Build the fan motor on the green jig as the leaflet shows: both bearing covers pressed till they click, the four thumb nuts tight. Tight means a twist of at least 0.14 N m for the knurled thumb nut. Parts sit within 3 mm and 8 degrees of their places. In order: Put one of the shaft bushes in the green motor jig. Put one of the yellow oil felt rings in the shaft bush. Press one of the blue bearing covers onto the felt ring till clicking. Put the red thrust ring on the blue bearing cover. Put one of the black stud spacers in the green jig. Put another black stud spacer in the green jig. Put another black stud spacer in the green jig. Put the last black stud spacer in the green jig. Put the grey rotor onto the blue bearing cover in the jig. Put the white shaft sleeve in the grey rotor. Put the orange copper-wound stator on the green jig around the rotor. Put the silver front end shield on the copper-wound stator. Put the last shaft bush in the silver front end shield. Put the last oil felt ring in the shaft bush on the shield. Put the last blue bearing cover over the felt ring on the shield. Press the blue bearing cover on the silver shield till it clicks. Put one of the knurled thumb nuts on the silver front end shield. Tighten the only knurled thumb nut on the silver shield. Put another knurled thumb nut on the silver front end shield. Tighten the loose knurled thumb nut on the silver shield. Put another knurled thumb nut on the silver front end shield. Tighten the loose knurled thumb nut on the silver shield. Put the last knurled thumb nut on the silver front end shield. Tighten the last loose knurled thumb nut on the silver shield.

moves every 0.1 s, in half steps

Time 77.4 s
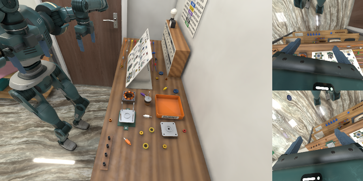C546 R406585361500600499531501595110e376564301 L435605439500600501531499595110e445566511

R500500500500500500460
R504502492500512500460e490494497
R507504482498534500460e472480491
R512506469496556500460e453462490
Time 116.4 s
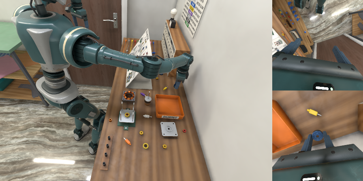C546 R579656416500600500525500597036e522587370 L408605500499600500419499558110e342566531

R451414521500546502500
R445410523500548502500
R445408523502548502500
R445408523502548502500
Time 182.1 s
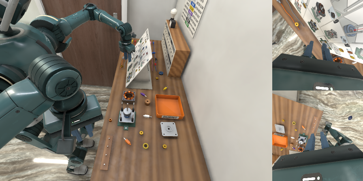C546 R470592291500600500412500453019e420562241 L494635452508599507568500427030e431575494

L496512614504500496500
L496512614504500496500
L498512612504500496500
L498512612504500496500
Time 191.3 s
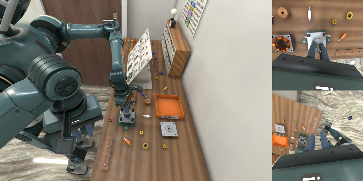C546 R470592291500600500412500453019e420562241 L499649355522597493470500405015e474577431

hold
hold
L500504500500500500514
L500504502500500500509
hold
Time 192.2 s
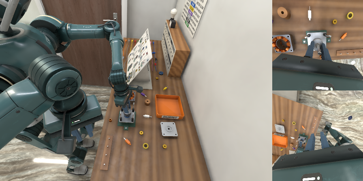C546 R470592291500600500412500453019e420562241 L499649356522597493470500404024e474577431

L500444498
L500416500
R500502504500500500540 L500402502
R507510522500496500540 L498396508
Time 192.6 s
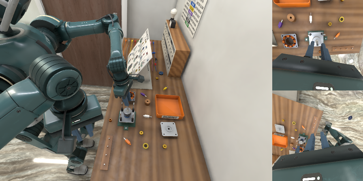C546 R470593292500600500412500453024e420562241 L500630356522597493470499404024e473569432

R516520543500490500540 L495398520502500502500
R525532565500484500540 L488410543502500504500
R532538578500480500540e558478537 L483426565502500506500
R535540586500480500540 L476442583502500506500
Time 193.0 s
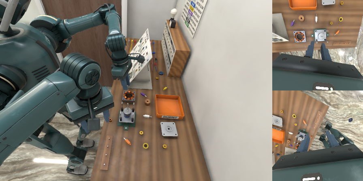C546 R476600306500600500418500442060e430559247 L497612366519598494470500404024e469560441

R535540588500480500540 L473454592502500508500e470476582
R533542588500478500535 L473460596502500508500
R535542586502478498500 L473460596502500508500
R535542586502478498500 L473460598504500508500
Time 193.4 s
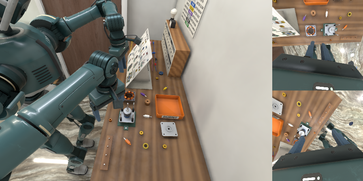C546 R483609325500600500428500430096e444557258 L490603386514599495470499405024e462556458

R535542586500480500500 L473460598504500508500
R535542588500480500500 L473460598502500508500
R535542586500478498500 L473460598502500508500
R535540586502478498500 L473460596504498508500
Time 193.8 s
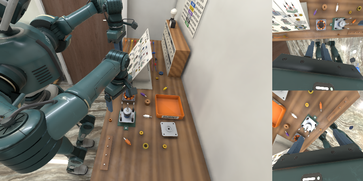C546 R490618344500600499440499420100e457560274 L484594407509599497470499405024e451556474

R535540586502478500500 L473458596504500508500
R535540586500480500500 L473458598502500508500e443504551
R532540582500480498500 L473460598502500508500e442506547
R525532567500484498500 L473468594505500510500e448508541
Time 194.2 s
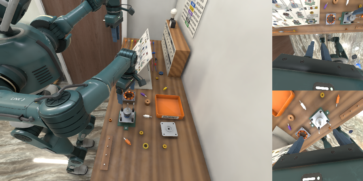C546 R497626362499600500453499412100e466565292 L478585428504600498470499404024e439558486

R520522547502488498500 L474478585505500510500e450504535
R511512523 L481504567e456510530
L488530547e465522526
R502498500 L493546526
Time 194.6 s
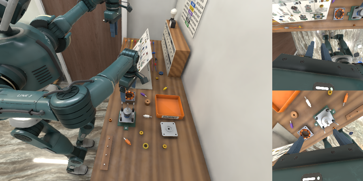C546 R499628366500600500456500410100e468567298 L474588440500600500470500404024e429561492

R502498500500500500500 L497548512
L500532504
L500512500
R500500498
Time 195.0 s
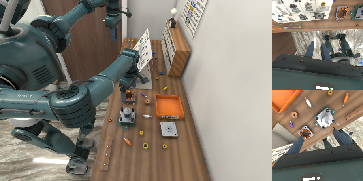C546 R499628366500600500456500410100e468567298 L474593441500600500470500404024e428564494

hold
hold
hold
B501499504
B502495515
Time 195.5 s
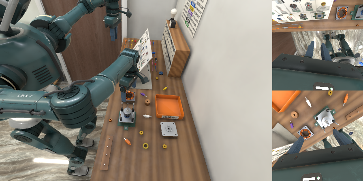C546 R499628367500600500457500410100e468567298 L474593441500600500471500404024e427564494

B503489531
B505484547
B507480559
B508478567
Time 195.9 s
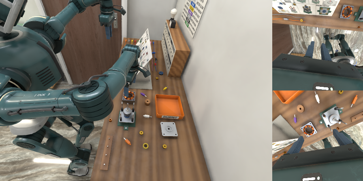C546 R501628377500600500471500404100e478567304 L464593447500600500486500401024e413564493

B509477570
B509477569
B508479563
B506483554
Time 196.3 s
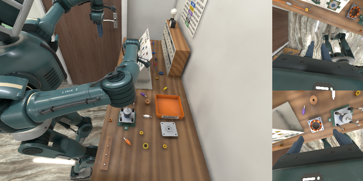C546 R500628391500600500490500400100e493567315 L451593452500600500505500400024e391564487

B504487541
B502492525
hold
hold
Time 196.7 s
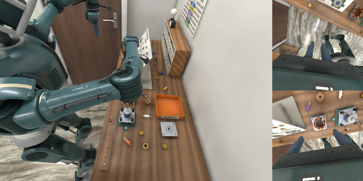C546 R499628395500600500497500400100e498567321 L446593453500600500512500401024e382564483

hold
hold
hold
R500528498
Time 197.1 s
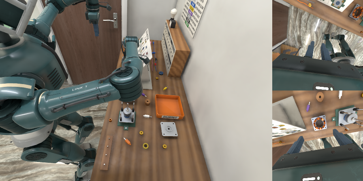C546 R499628395500600500496500400100e498567320 L446593454500600500511500401024e382564483

R500560498
R502588498
R502600498
R500588498
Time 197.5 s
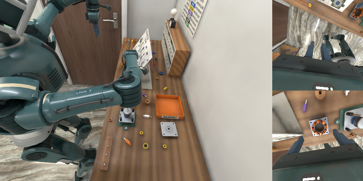C546 R500647395500600500496500400100e499575321 L446593454500600500511500401024e382564483

R500564498
R500534498
R500512500
hold
R500500500
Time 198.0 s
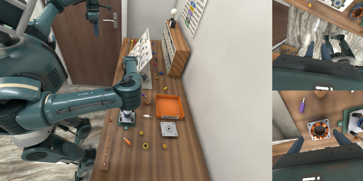C546 R500654394500600500496500400100e499580322 L446593454500600500511500401024e382564483

hold
hold
hold
R500500498
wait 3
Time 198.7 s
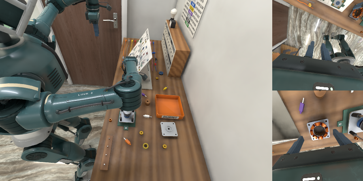C546 R500654394500600500496500400100e500580321 L446593454500600500511500401024e382564483

R500516494500502500500
R497534490
R497542490
R500538496
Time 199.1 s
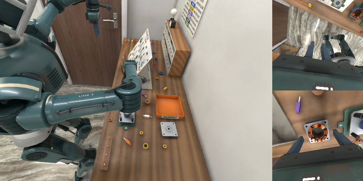C546 R499659393500600500495500400100e500583321 L446593454500600500511500401024e382564483

R502536500
R500532500
R500520500
hold
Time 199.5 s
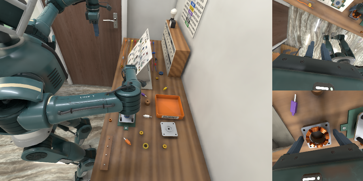C546 R500666393500600500495500400100e499587322 L446593454500600500511500401024e382564483

hold
R500500500500500500468
hold
hold
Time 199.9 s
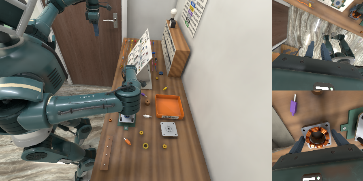C546 R500666393500600500495500400086e499587322 L446593454500600500511500401024e382564483

hold
hold
hold
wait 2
R500472498
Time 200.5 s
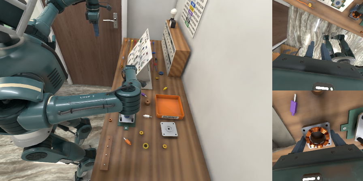C546 R500666393500600500495500400080e499587322 L446593454500600500511500401024e382564483

R500444496
R501412490
R499394478
R500390466
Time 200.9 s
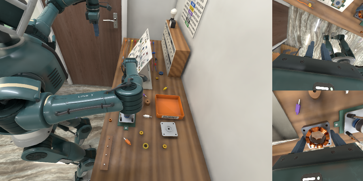C546 R500651390500600500495500400080e500578317 L446593454500600500511500401024e382564483

R500396456e501438450
R499400450
R499400450
R499404444
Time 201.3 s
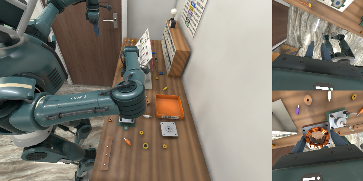C546 R499630380500600500496500400080e500567305 L446593454500600500511500401024e382564483

R499414436500498500500
R498438424
R498464418
R498492424
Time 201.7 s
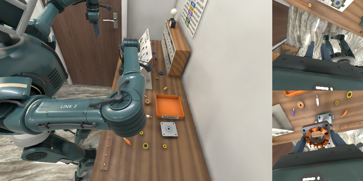C546 R499617364500600500497500400080e498561289 L446593454500600500511500401024e382564483

R499518440
R500550464
R499572484
R498570496e506528500
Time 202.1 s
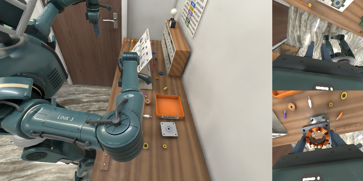C546 R499625356500600500496500400080e498567281 L446593454500600500511500401024e382564483

R498554500e504518504
R498526500e502508502
Re500502500
R500494500
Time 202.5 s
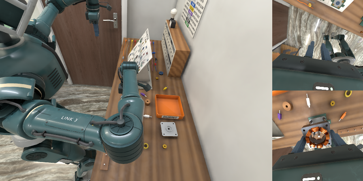C546 R499635355500600500496500400080e498570281 L446593454500600500511500401024e382564483

hold
R500498500
R498508498
R496520494
R496524496
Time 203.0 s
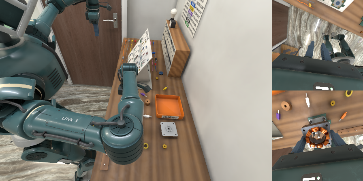C546 R499638355500600500496500400080e498571281 L446593454500600500512500401024e382564483

R498520498
R498516500
R500526500
R500536502
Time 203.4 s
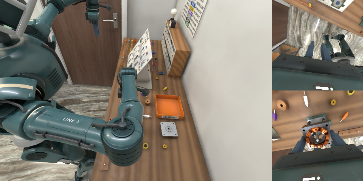C546 R498643355500600500496500400080e499573281 L446593454500600500511500401024e382564483

R500538500
R500554500502498502500
R500570500
R498558500
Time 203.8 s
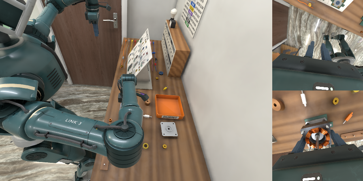C546 R498650354500600500496500400080e499578282 L446593453501600500511500401024e382564483

R498518502e502502506
hold
R500504502
hold
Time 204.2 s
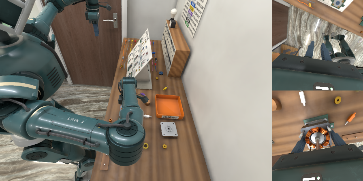C546 R498654355499600500496500400080e500578283 L446593454500600500511500401024e382563484

hold
R498490500
R498474500
R500460502
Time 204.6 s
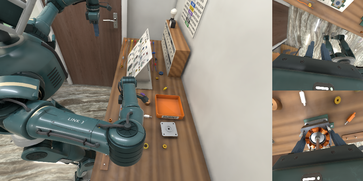C546 R498653355500600500497500400080e500578282 L447593454500600500512500401024e382564484

R500456502
R500458502
R500458502
R500458502
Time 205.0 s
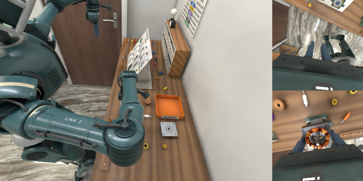C546 R498645355500600500496500400080e499574281 L447593454500600500511500401024e382563483

R500462502
R500474502
hold
hold
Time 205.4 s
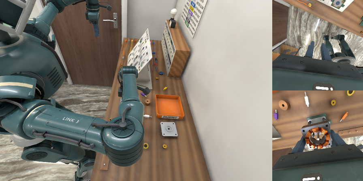C546 R499640355500600500497500400080e499572281 L446593454500600500511500401024e382563483

hold
R498496496500502500500
R498498496
R498502496500502500500
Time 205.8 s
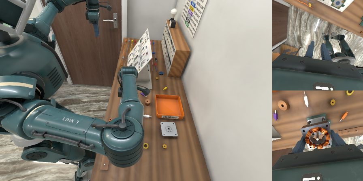C546 R498640354500600500496500400080e499572280 L446593454500600500511500401024e382563483

R500506498
R500510498
R500516498
R498530498
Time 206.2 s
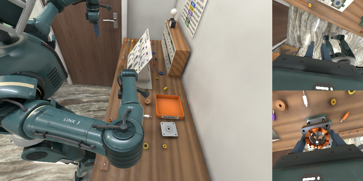C546 R498644354500600501496501400080e499574280 L446593454500600500512500401024e382563483

R498542498
R498544498
R500540498e502514508
R500528498e502506506
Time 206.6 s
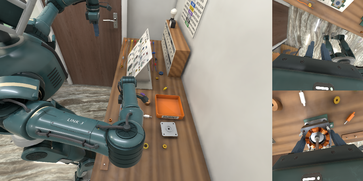C546 R498654354500600500496500400080e499578282 L446593454500600500511500401024e382564483

R498514498
hold
hold
hold
hold
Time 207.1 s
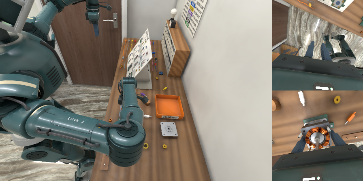C546 R498654354499600500496500400080e500578282 L446593454500600500512500401024e382563484

R500492498
R500478498
R500466498
R498462498
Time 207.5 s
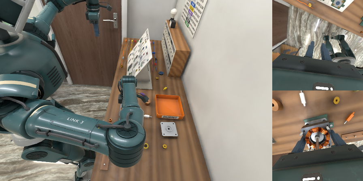C546 R498651354500600500496500400080e499577282 L447593454500600500512500401024e382563484

R498464498
R500462498
R500462498
R500464498
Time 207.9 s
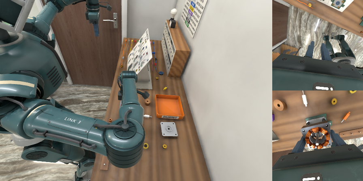C546 R498645354500600500496500400080e499574281 L446593454500600500511500401024e382563484

R500464498
R500468498
R498478498
hold
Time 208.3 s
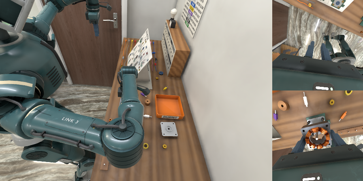C546 R498639354500600500496500400080e498572280 L446593454500600500511500401024e382563484

hold
hold
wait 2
R500494502
hold
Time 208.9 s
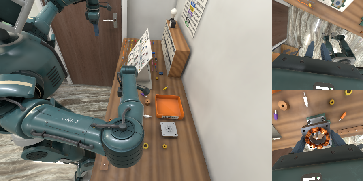C546 R498639354500600500496500400080e498572280 L446593454500600500511500401024e382563484

hold
hold
R500502502
R500508502
R500510500
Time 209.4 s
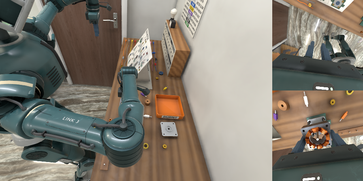C546 R498641354500600500496500400080e499572280 L446593454500600500511500401024e382563484

R500512500
R498526500
R498540500
R500546498e502518508
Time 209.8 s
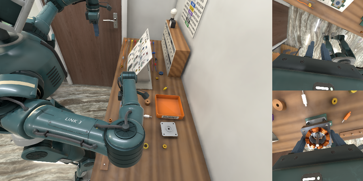C546 R498648354500600500496500400080e499576281 L446593454500600500511500401024e382563484

R500544498e502516508
R498532498e502516506
R498518500e500508504
R500506500
